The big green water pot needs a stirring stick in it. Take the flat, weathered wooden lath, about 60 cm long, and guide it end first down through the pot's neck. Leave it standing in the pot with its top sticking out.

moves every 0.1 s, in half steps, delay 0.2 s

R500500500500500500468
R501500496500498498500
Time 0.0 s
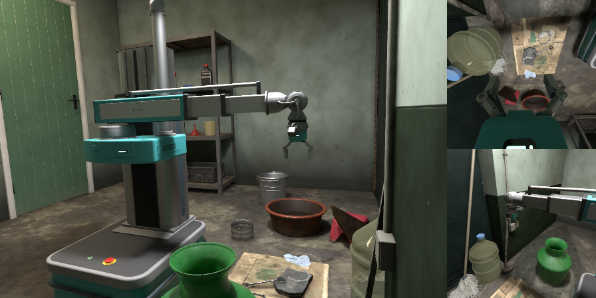C507 R559545494500600500408500538070e536496502

R502500488498494498500
R506500473493486495500
R512498458489476492500
R515498449488472490500
R517496447486470490500
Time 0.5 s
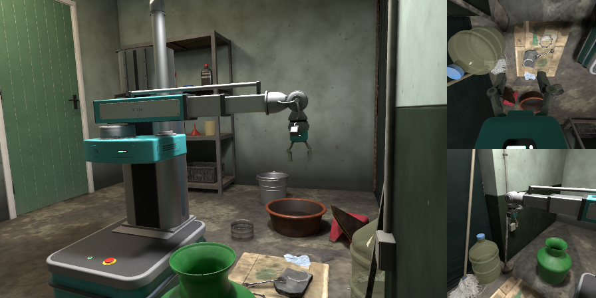C507 R561545488504600495404505528042e535496499

R517496447486470488500
R517494449486470488500
R519494449486470488500
R519492451486468488500
R519492453486468488500
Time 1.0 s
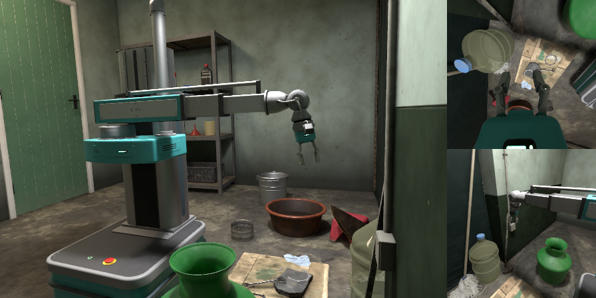C507 R565544474517598486401517500038e534496491

R520492455486470488500
R522490456486470488500
R522488458486470488500
R521488461486470488500
R521488463486470488500
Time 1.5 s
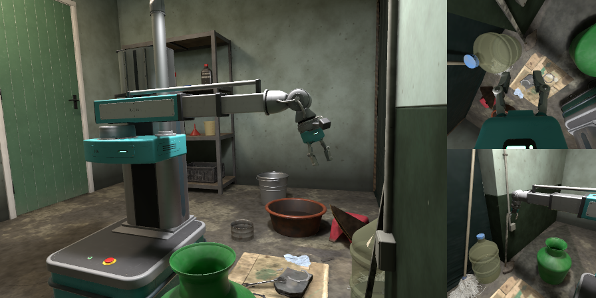C507 R571542462532593481408525469038e533496482

R521488465486470488500
R521488465486470488500
R521486467486470488500
R520486471486470488500
R518484473486468490500
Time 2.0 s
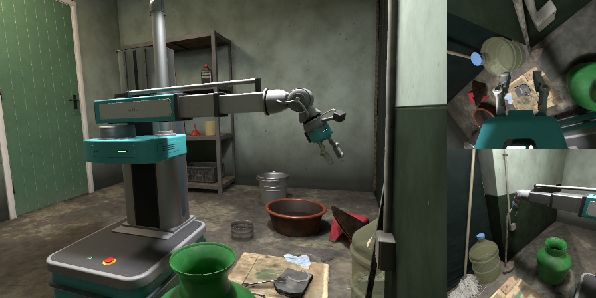C507 R577538452549585481426528439038e532497474

R518484473486468490500
R519484475486470488500
R517486475486470488500
R513486480486472488500
R512488484488474490500
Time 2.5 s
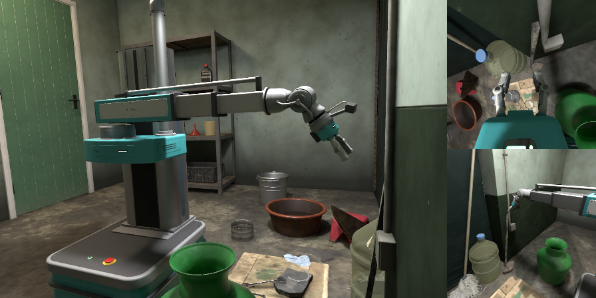C507 R582534445561578486450525417038e531496465

R508490489493480493500
R507492491495488495500
R503494495497494496500
hold
hold
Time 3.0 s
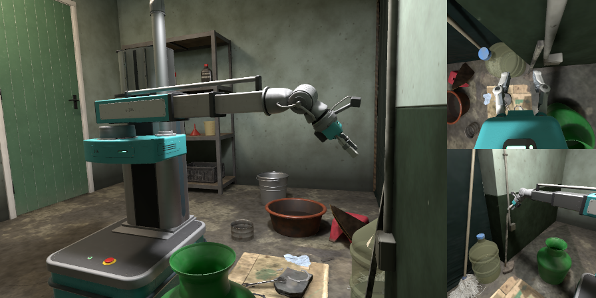C507 R583532443567574491462523410038e530496461

hold
R500502500
R500510500e500510500
R500520500e500520500
R500532500e500532500
R500540500e500540500
R500550500e502544500
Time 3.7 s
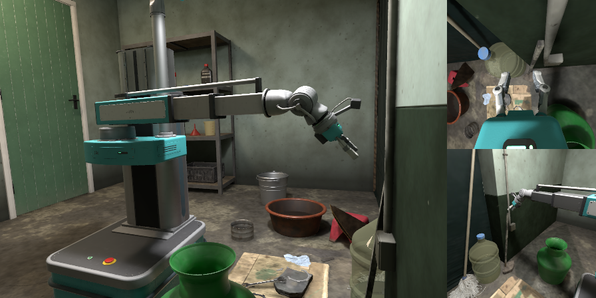C507 R583535443567574491463523410038e530500461

R500556500e506544499
R500556500e504544499
R500554500e502544500
R500554500e502544500
R500554500e502544500
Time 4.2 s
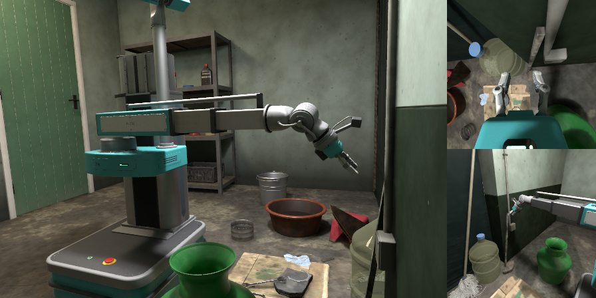C507 R583548443566575491462522410038e530513461

R500552498e500544500
R500552498e500544500
R500552500e500544500
R500554500e502544500
R500554500e500544500
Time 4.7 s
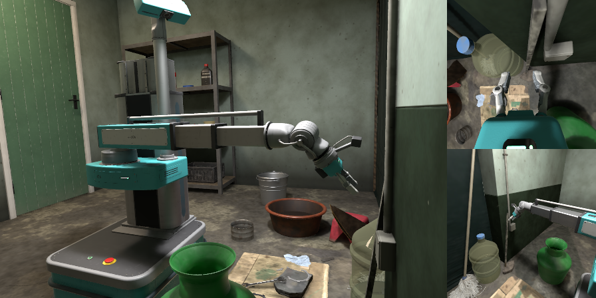C507 R583560442566575491462522410038e530525461

R500554500e502544500
R500552500e500544500
R500552500e500544500
R498552500e500544500
R498552500e500544500
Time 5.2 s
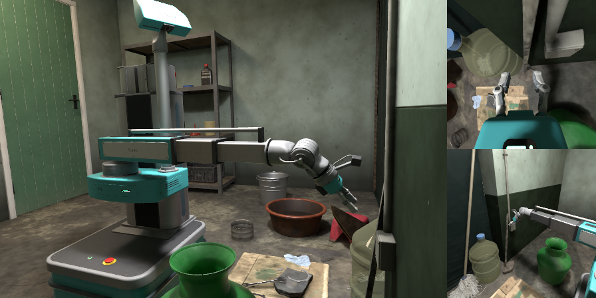C507 R583573443566575491462522410038e531538461

R500554500e502544500
R500550500e502544500
R500544500e498544500
R500532500e496538501
R500520500e498522500
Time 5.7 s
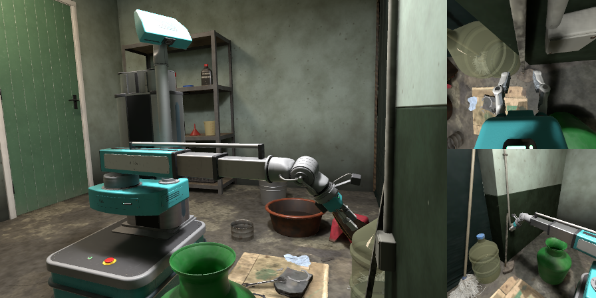C507 R583585443566574491462523410038e530550461

hold
hold
R502498498
R513492494497500494500
R527484490494502489500
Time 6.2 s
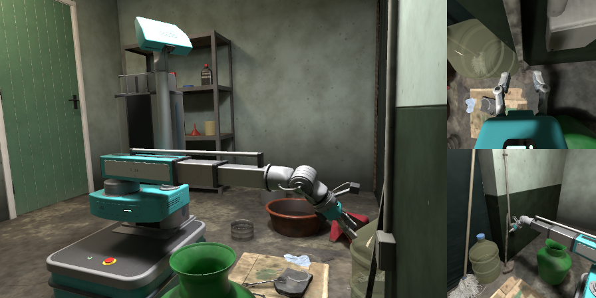C507 R583589443567573491463523410038e530553461

R544476482493504483500
R555470476493506477500
R553468474491506477500
R545470477491506481500
R532478483494504487500
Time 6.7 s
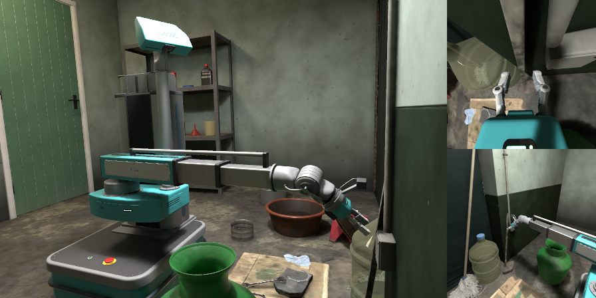C507 R593584438577562485463523410038e536553459

R519486489497502490500
R507494495
hold
hold
R500500500500500498462
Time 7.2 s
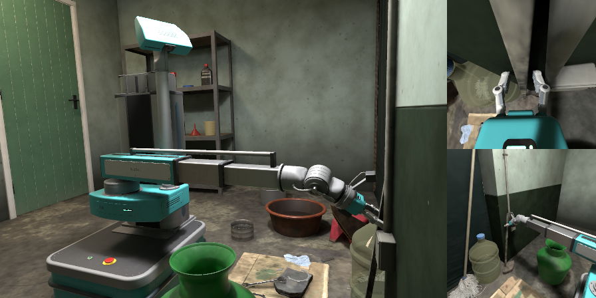C507 R600580435581555480463523410038e539553458

hold
R500500500
hold
hold
hold
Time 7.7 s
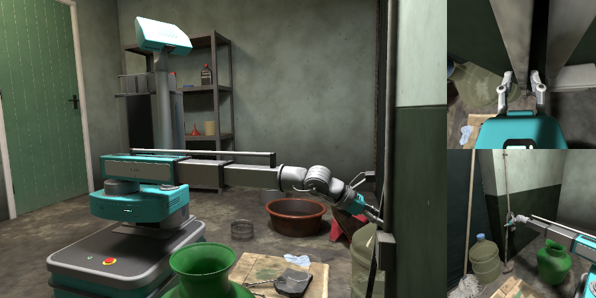C507 R600580435582554480463523410021e539553458

hold
hold
R498498500
R492496503
R485494506500502498500
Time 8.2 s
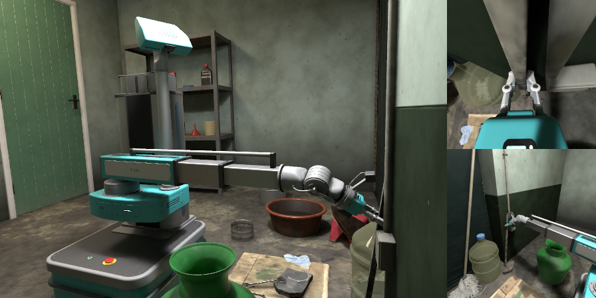C507 R599580435582554480463523410014e539553458

R475490510497502494500
R467488513497502492500
R469490512499502492500
R479492509499502494500
R490496503
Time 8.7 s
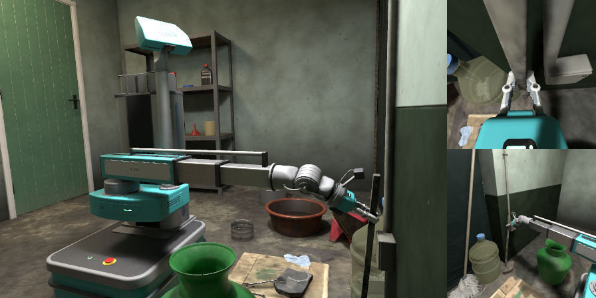C507 R593577438584550478463523410014e531553462

hold
hold
hold
R500496500
R500490500
R498480500e498482500
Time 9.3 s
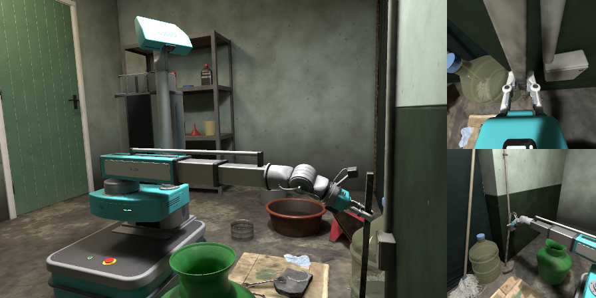C507 R592576438584549477462523410014e530552463

R498472500e498474500
R500466500e500468500
R500460500e500462500
R500452500e498458500
R500444500e496456501
